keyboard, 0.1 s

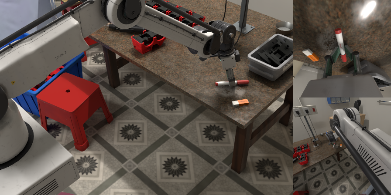R 278 1000 1172, 21 98 0, -1 0 100, 17. Camera 1571, -5 67 74, 100 7 0

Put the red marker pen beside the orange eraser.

> r3 x17
